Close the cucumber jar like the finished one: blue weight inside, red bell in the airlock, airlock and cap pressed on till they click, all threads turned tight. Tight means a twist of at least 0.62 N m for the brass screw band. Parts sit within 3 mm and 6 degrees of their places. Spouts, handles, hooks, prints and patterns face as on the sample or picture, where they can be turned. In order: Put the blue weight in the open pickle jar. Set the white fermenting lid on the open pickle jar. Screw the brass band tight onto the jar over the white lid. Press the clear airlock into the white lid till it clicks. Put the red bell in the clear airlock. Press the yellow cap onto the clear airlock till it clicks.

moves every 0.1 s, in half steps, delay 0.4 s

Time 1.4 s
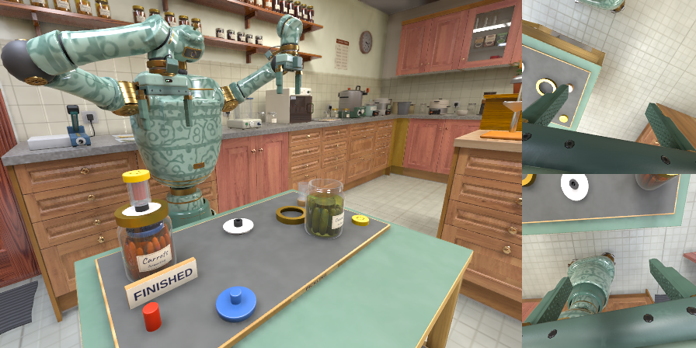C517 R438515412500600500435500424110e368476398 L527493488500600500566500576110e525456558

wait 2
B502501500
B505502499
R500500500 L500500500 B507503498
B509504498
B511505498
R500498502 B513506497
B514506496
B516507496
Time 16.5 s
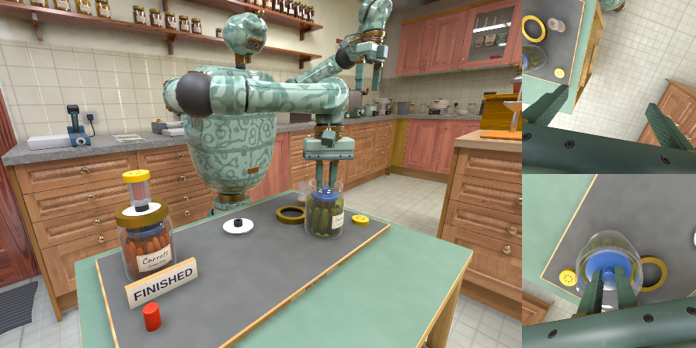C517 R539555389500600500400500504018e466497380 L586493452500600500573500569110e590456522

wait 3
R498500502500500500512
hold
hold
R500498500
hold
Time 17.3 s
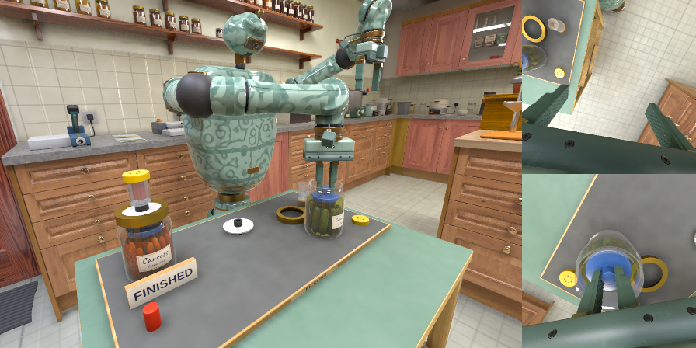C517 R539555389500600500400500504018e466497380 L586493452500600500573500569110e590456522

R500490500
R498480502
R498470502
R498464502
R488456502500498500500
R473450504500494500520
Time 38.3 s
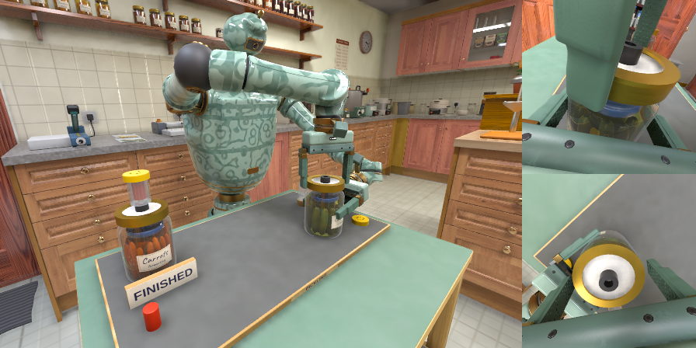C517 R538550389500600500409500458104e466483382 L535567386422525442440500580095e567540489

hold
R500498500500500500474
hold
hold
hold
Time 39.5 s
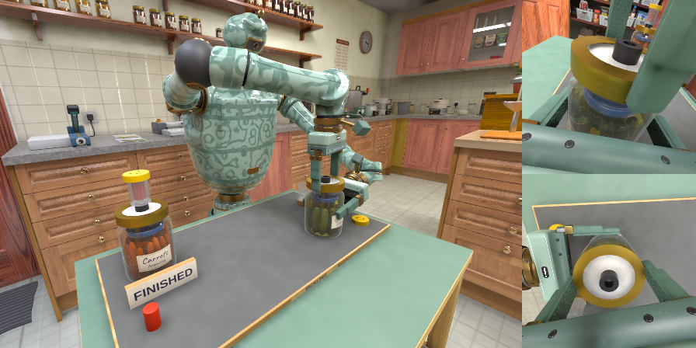C517 R538550389500600500434500425091e467482382 L535567386422525442440500580095e567540489

R500500502500602500500
R500500502500604500500
R500500502500604500500
R500500502500602500500
R500500500500604498500
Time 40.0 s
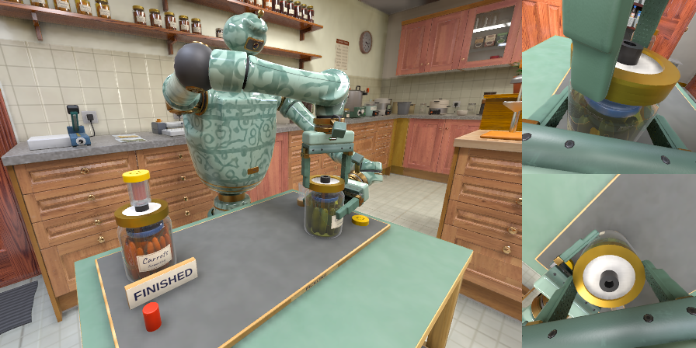C517 R538551389500600500400500498091e466484381 L535567386422525442441500580095e567540488

R500500500500606498500
R500500500500604498500
R502500500498604498500
R502500500498606498500
R502500500498604498500
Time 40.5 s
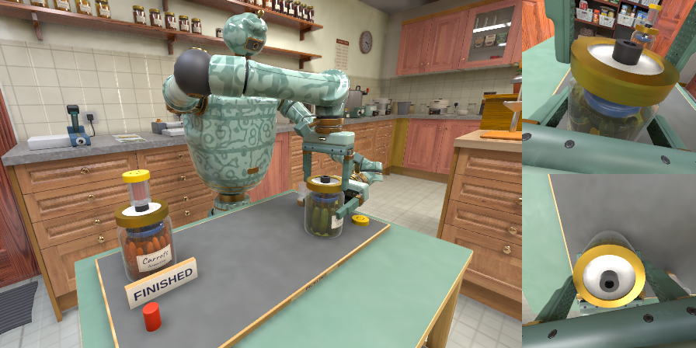C517 R538551389500600500442500581091e466487381 L535567386422525442441500580095e567540488

R500500498498604498500
R500498498498604500500
R500498498498606500500
R500498498498604500500e500524500
R500498498498604500500
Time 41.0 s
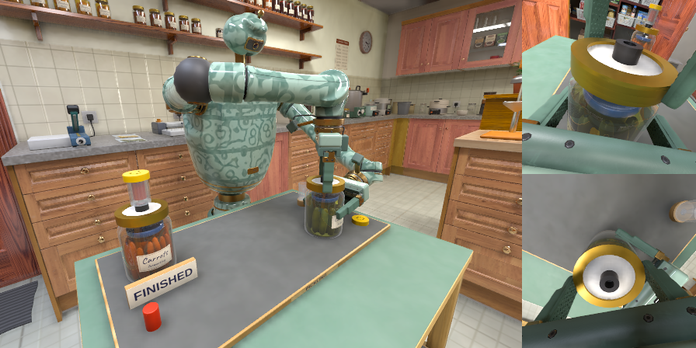C517 R538551389500600501534500594091e466491380 L535567386422525442440500580095e567540488

R500498498498604500500
R500498498498604500500
R500498498498592500500
R500498498498576500500
R500498498498562500500
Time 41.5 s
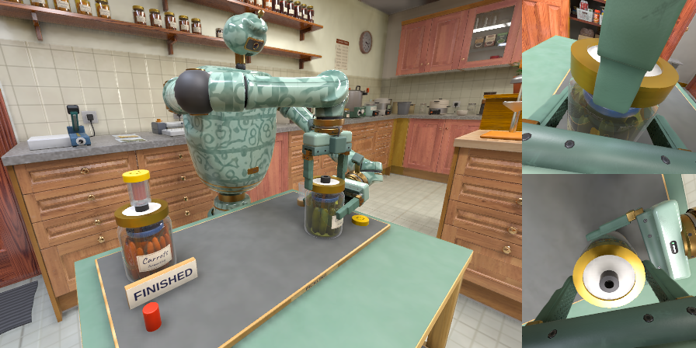C517 R538551389500600501597500525091e465497380 L535567386422525442440500580095e567540488

R498498498498550500500
R498498498498536500500
R501498496498530500500
R501498494498524500500
hold
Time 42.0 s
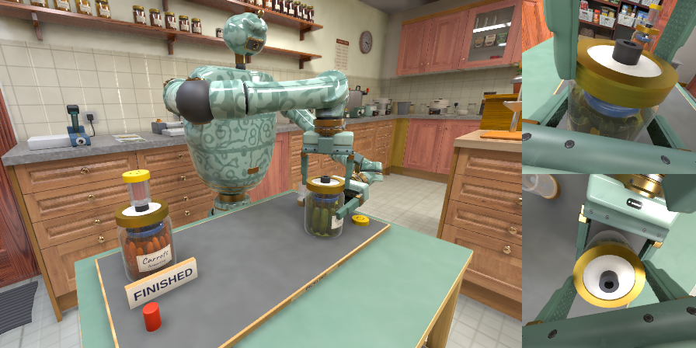C517 R538551389500600501589500454091e465501380 L535567386422525442441500580095e566540488

R499498494496516499500
hold
hold
R501498492498502500517 L503498494500486498515
R501496492498492500500 L507496497
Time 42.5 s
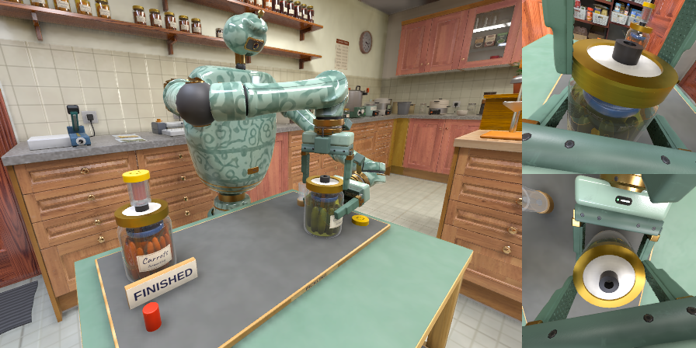C517 R538551390500600501584501445091e465501380 L535567387419525447445500583095e566538486

R500484500498492502500 L523496512
R499468504 L538490526
R500454514498504500500 L557482539
R497452530500506498460 L563478550
R494466554500512500460 L558476559
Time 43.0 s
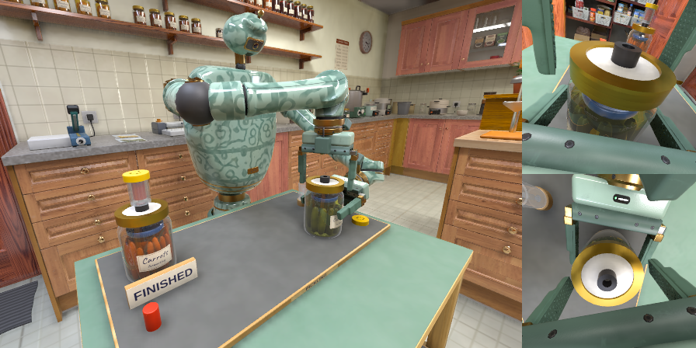C517 R538551389500600501586500450108e466500381 L535566387422526444442500581110e568540489

R490486575500520500478 L550478570
R488502591500524500500 L527480585
R487514597500524500500 L509480599e539500601
R487528597500524500500 L500480607
R488540589502524500500 L498482607
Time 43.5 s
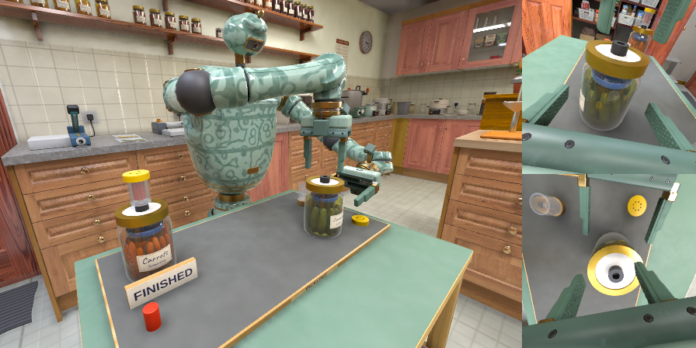C517 R537541398500600500583500444066e467496381 L550562400423526442440500580110e579540505

R490552579502522500500e525558522 L498486605
R492554568502522500500 L498484605
R492544551500516500500 L498482605
R495530536500510500500 L497482597
R497516518 L499488575
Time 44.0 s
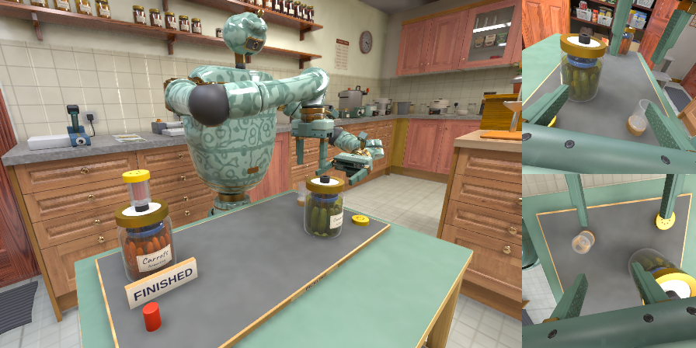C517 R534548422500600500568500427064e473506385 L552557426423526441439500579110e587539533

L498492550
L500496524
R498498500 L499498508500502500500
hold
hold
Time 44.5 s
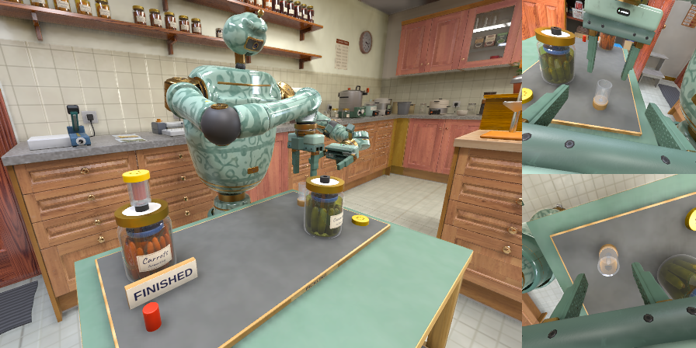C517 R533557432500600500560500420064e475513388 L552553450423526441439500580110e588532555

R498518500 L500500500
R498538500500502500500
R498548500
R498546500
R498542500
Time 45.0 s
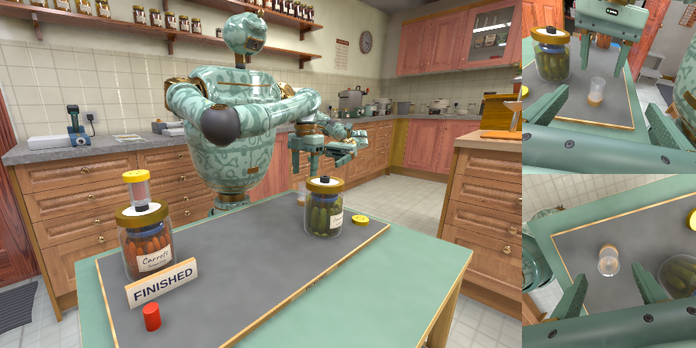C517 R533557432500600500560500420064e475514388 L552553452423526442440500580110e588532556

R498534500
R498518502
R500506502
hold
R500498500500500500460
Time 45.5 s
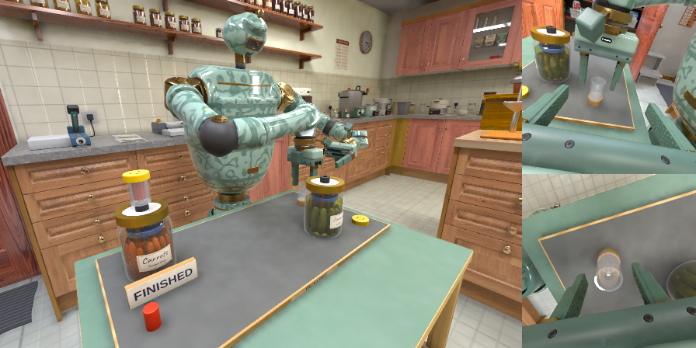C517 R533569432500600500559500419064e473520389 L552553452423526442440500580110e588532556

hold
hold
hold
R498496500
R498484500
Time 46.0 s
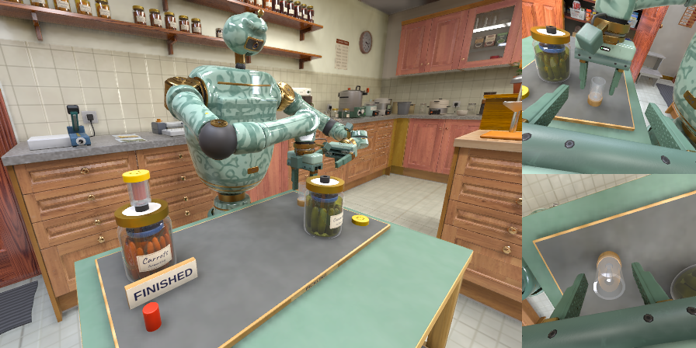C517 R533571432500600500559500419041e473522390 L552553452423526442440500580110e588532556

R500464500
R501442492
R503424480
R504416458
R507414440
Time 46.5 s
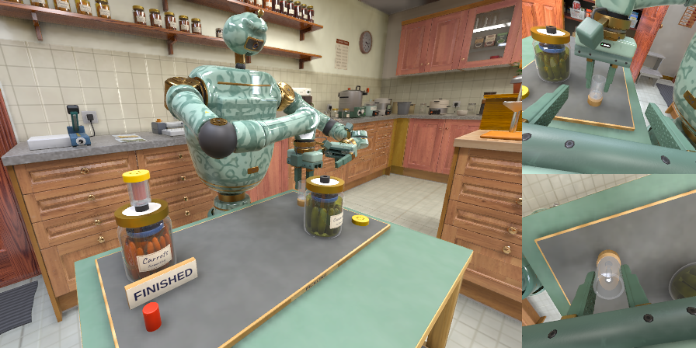C517 R533568431500600500559500419035e473519389 L552553452423526442440500580110e588532556

R506416432
R507418428
R508424422
R511434415
R510450408
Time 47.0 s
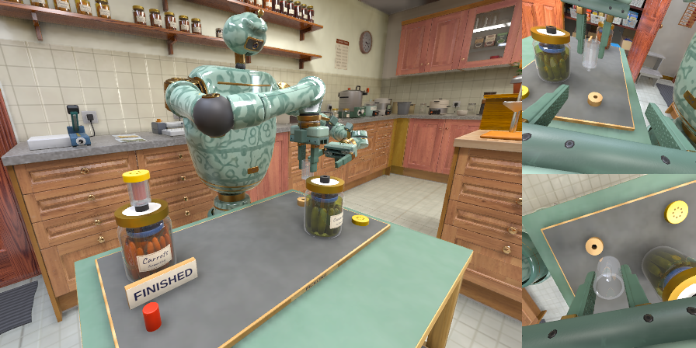C517 R534546420500600500559500419035e471504384 L552553452423526442440500580110e588532556

R510468408498500500500
R507484426
R506492448
R502498474
hold
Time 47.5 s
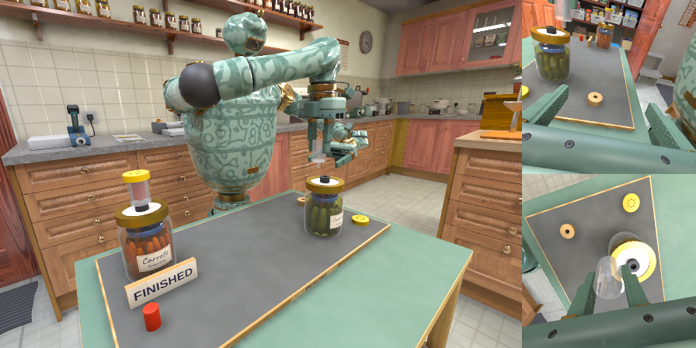C517 R537531397500600501560501420035e467491381 L552553452423526442440500580110e588532556

hold
hold
hold
R500514500
R498530500
R498534500
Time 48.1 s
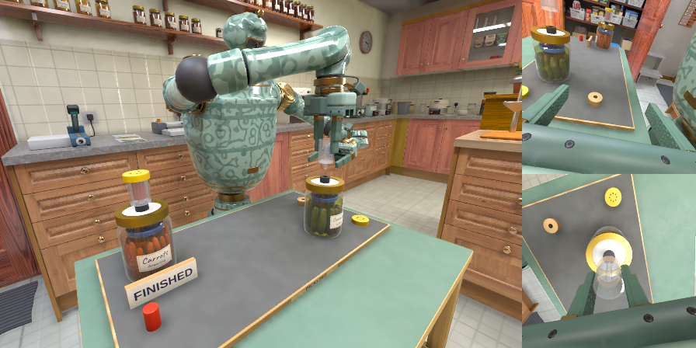C517 R538530390500600500559500420035e466489381 L552553452423526442440500580110e588532556

R500528502
R500524502
R498526502
R498526500
R500528502
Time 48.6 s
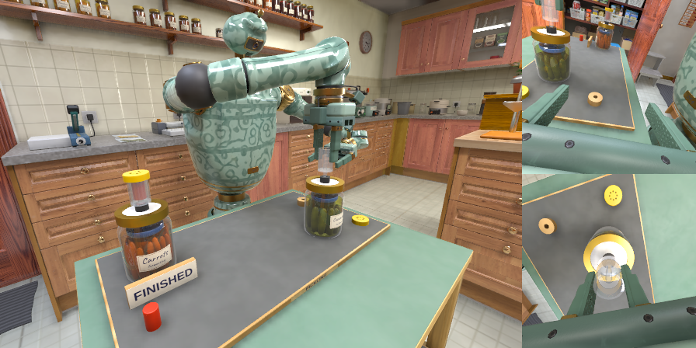C517 R538536390500600500559500420035e466493381 L552553452423526442440500580110e588532556

R500530500
hold
R498522500
R498514500
R498506500
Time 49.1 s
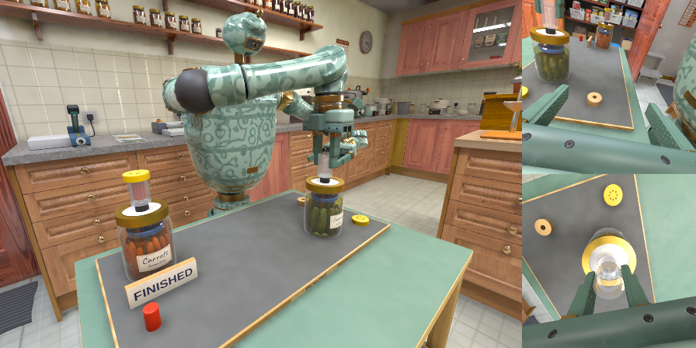C517 R538539390501600499559499420035e466495381 L552553453423526442440500580110e588532556

R500500500
hold
hold
R498510502
R498520502
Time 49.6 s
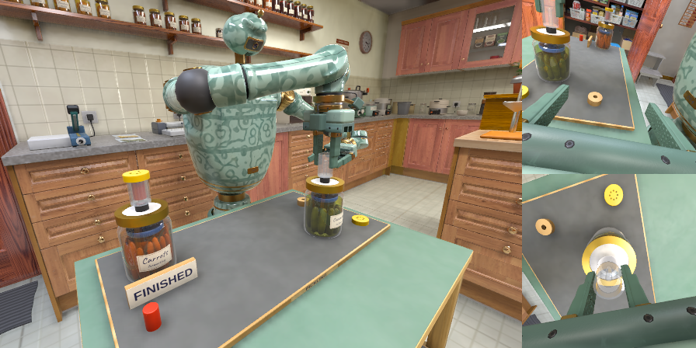C517 R538539390500600500559500420035e466495380 L552553452423526442440500580110e588532556

R498528500
R498536500
R498542500
R498544500
R498546500
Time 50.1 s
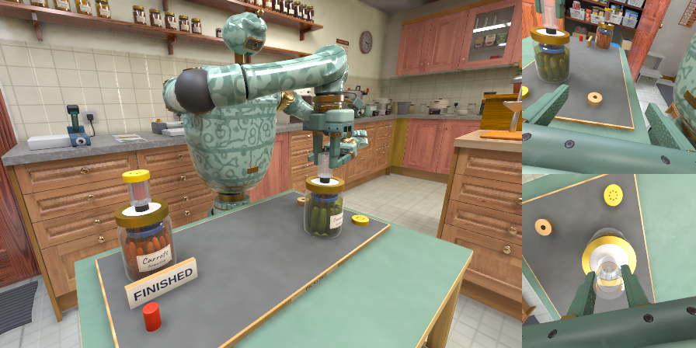C517 R538539390501600499559499420035e466495380 L552553453423526442440500580110e588532556

R498544500
R498532500
R498522500
R498518500
hold
hold
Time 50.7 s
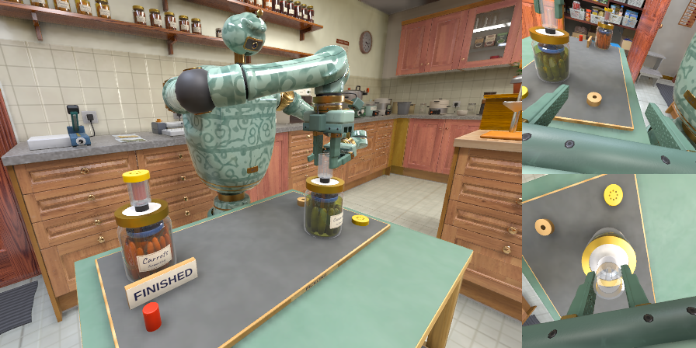C517 R538539390501600500559499420035e466495381 L552553453423526442440500580110e588532556

hold
R498508502
R498500502
R498498502
hold
hold
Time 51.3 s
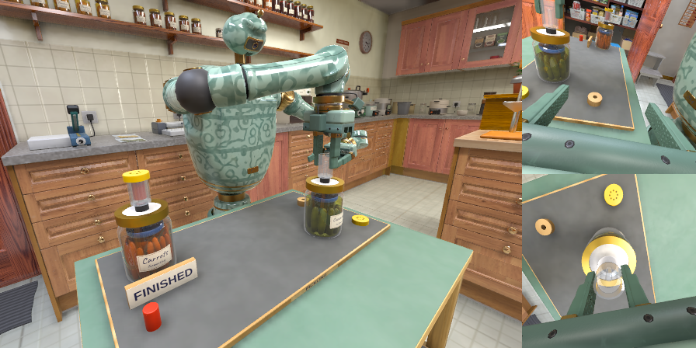C517 R538539390500600500559500420035e466495380 L552553452423526442440500580110e588532556

hold
R500498500500500500515
hold
hold
hold
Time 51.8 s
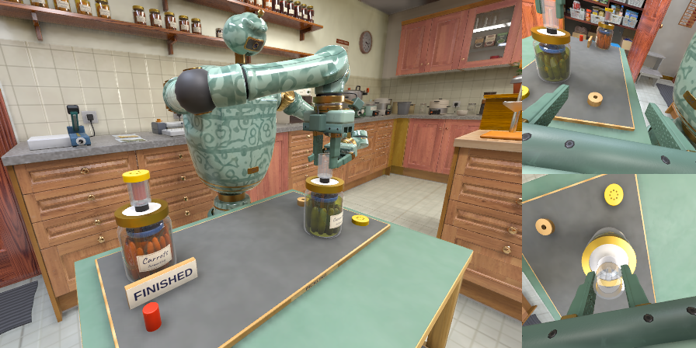C517 R538539390500600500559500420035e466495380 L552553452423526442440500580110e588532556

R500498502
R500486502
R498474500
R498464500
R496460499
R487458490500502500500
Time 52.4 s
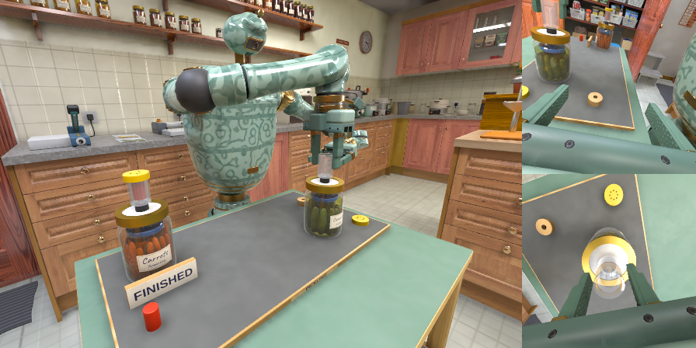C517 R538538390500600500559500420050e466494381 L552553452423526442440500580110e588532556

R473464478500504500500
R455490465500508500500
R441516452500514500500e443520479
R430534443500516502500
R423540438500516502500
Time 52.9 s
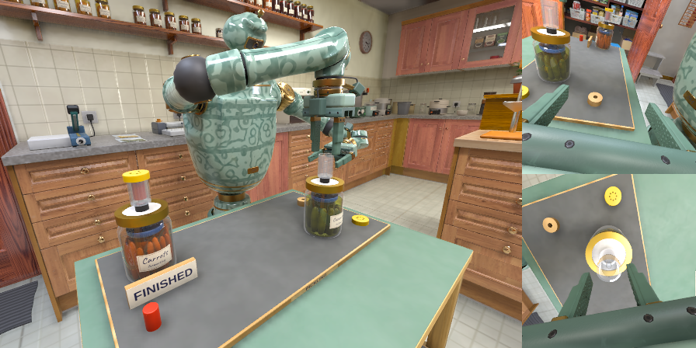C517 R536528388500600500559500419050e463488380 L552553452423526442440500580110e588532556

R419540437500516500500
R419540435500516500500
R417540433500518500500
R417540433500518502500
R419540435500516502500
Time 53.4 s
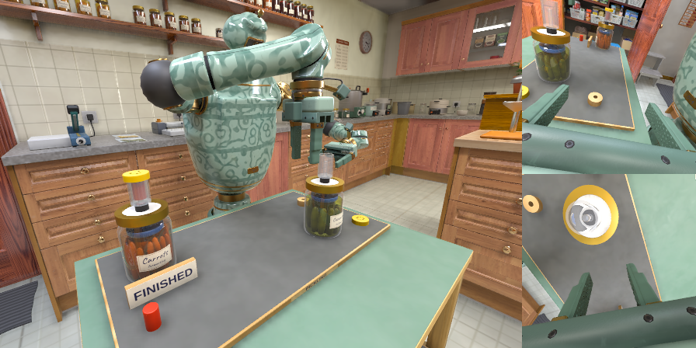C517 R519534374500600500548500412050e444494375 L552553452423526442440500580110e588532556

R419540435500516500500
R419540435500516500500
R417540435498518502500
R417538433498518502500
R421538435498516500500
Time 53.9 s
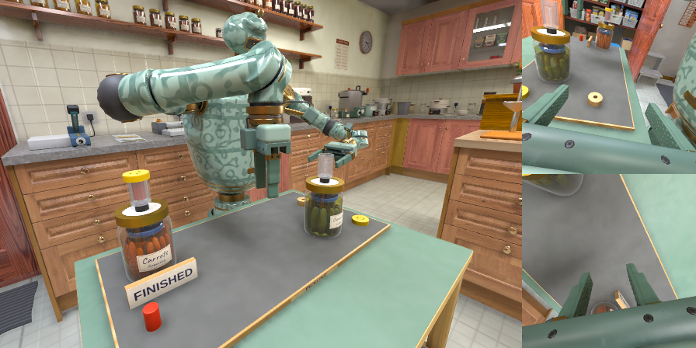C517 R497545355500600500533500406050e425499375 L552553452423526442440500580110e588532556

R421538435500516500500
R419538435500516500500
R421538435498516500500
R426536440498516502500
R441528452498512502500
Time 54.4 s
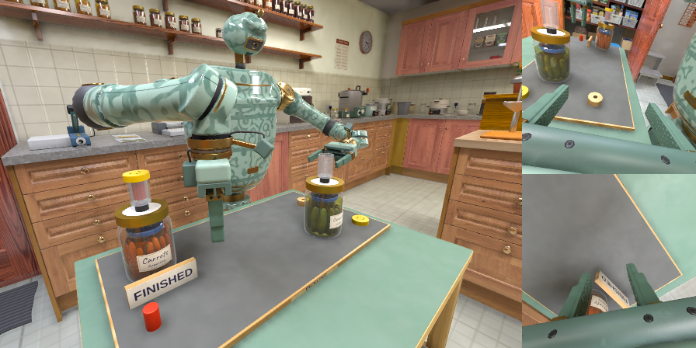C517 R475556337500600500518500402050e413502378 L552553452423526442440500580110e588532556

R460518468498508500500
R480508485
R495502495500502500500
hold
hold
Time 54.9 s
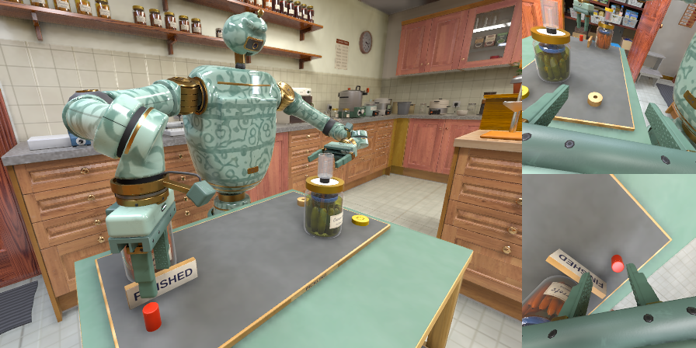C517 R457566322500600500505500400050e411505379 L552553452423526442440500580110e588532556

hold
hold
hold
hold
hold
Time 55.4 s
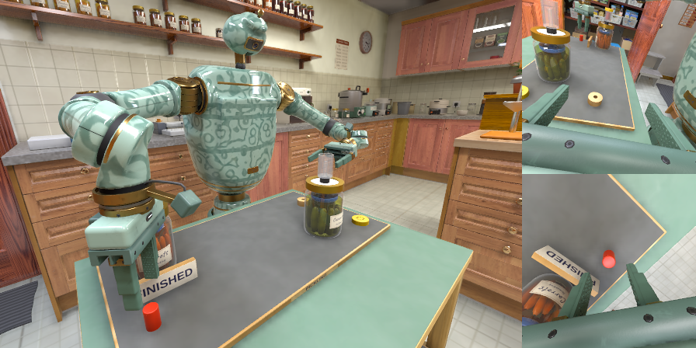C517 R455566321500600500504500400050e411505379 L552553452423526442440500580110e588532556

R506516499
R510532500
R508538499
R500532498
R500518500
R500506502
hold
R498498500500500500469
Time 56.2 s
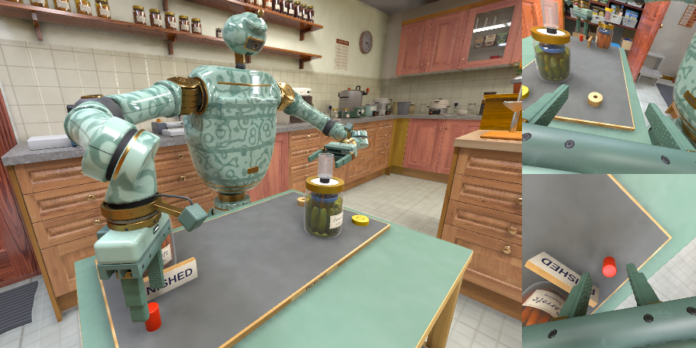C517 R457573320500600500503500400050e414508378 L552553452423526442440500580110e588532556

hold
hold
R500500502500500500497
R500496502
R503476505
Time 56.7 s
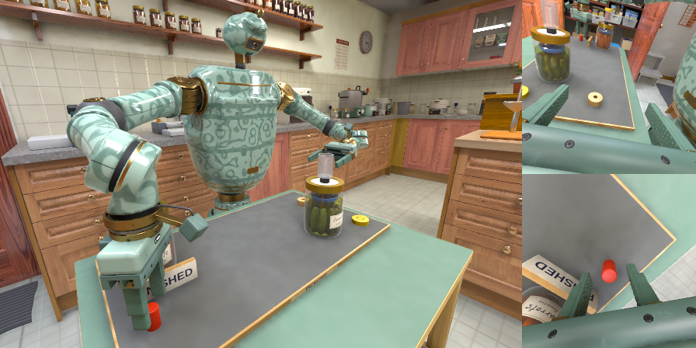C517 R457575320500600500504500400040e414508378 L552553452423526442440500580110e588532556

R509452507
R527436524
R546430541
R559430552
R565434554
R568434557
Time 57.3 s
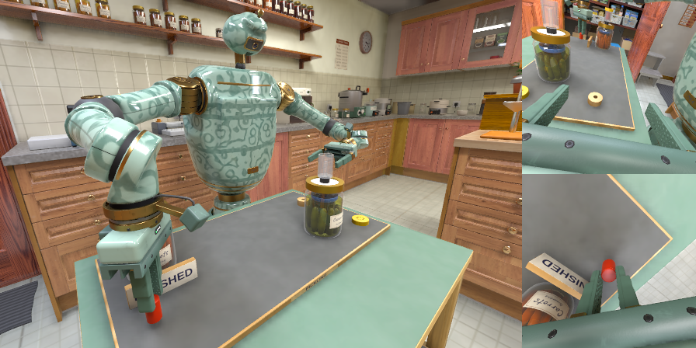C517 R458568322500600500503500400020e412505378 L552553452423526442440500580110e588532556

R568434557
R566434557
R566436557
R570438559
R570440559
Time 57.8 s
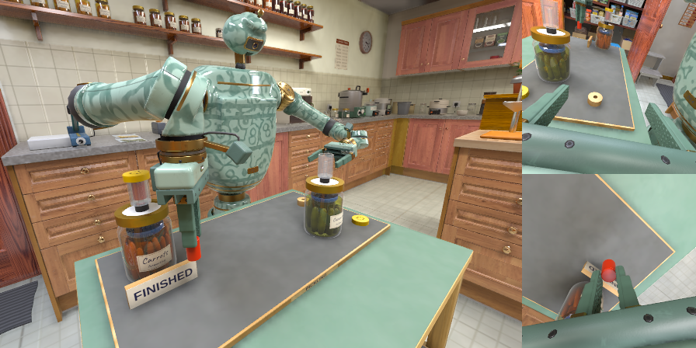C517 R475550336500600500504500400020e415499377 L552553452423526442440500580110e588532556

R572444560
R571450562500500498500
R575456564
R577462564
R579466567
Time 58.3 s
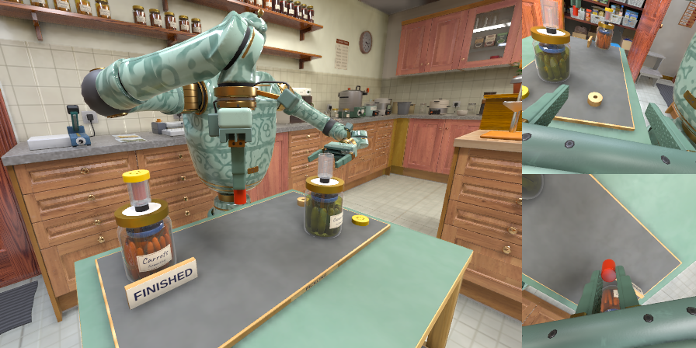C517 R493533351499600500504500400020e427493374 L552553452423526442440500580110e588532556

R579472567
R579478567e573476513
R580484569e576476518
R578488569
R573492564
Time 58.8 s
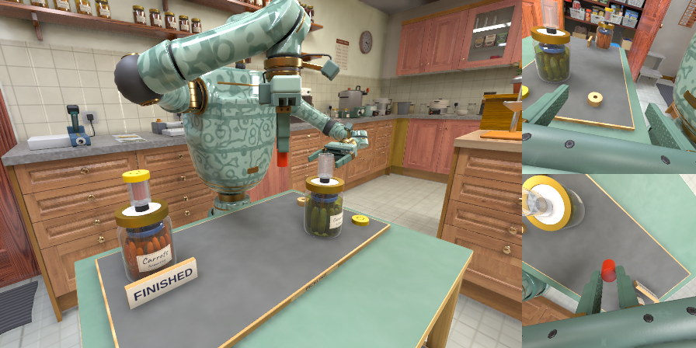C517 R514522369500600500504500400020e446488375 L552553452423526442440500580110e588532556

R557496549
R539500534
R520500517
hold
hold
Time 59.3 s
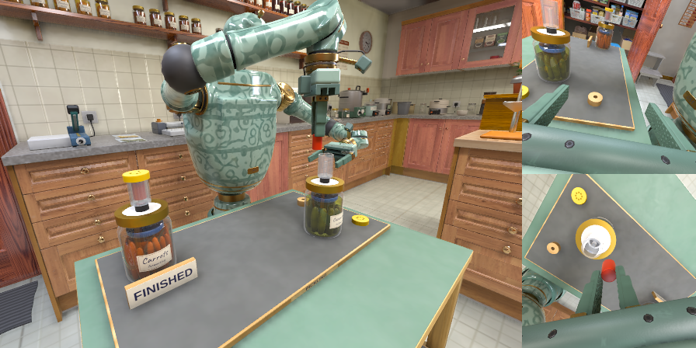C517 R534519387499600500504500400020e466484381 L552553452423526442440500580110e588532556

hold
hold
hold
R498500500
hold
